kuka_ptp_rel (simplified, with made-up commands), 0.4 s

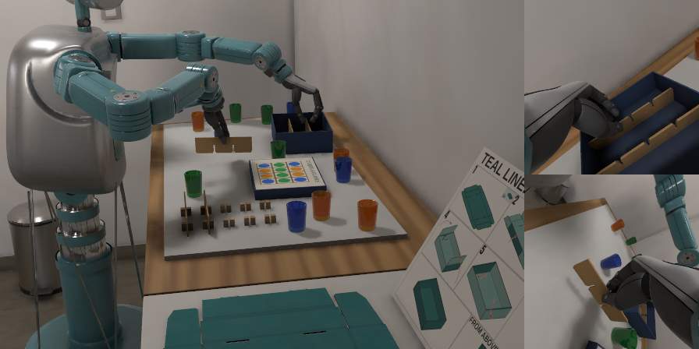R joints 81 67 -71 127 89 -56 -33, 436 -185 85, 30 -3 -95, 9 100 0, 0, tips 15 40 124, 20 53 126, 5 52 125. L joints 97 3 -92 48 71 -48 50, 704 -20 78, 3 -23 -97, -99 13 -6, 12, tips 15 -33 125, 21 -61 125, 4 -60 126. Torso joints 266. Base. Camera 317 -1926 613, 12 93 -34, 99 -14 -3

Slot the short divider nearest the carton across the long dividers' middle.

R: PTP_REL {A1 7.46, A2 -8.94, A3 1.13, A4 -10.89, A5 4.19, A6 -6.04, A7 0.29}
R: GRIP(0.1)
L: PTP_REL {A1 4.19, A2 2.71, A3 -2.73, A4 6.80, A5 -2.17, A6 -7.48, A7 3.30}
L: GRIP(36.7)
L: SET_thumb({thumb_x -0.1, thumb_y 12.3, thumb_z 0.0})
L: SET_index({index_x 0.0, index_y -12.3, index_z 1.2})
L: SET_middle({middle_x 0.0, middle_y -12.5, middle_z 0.0})
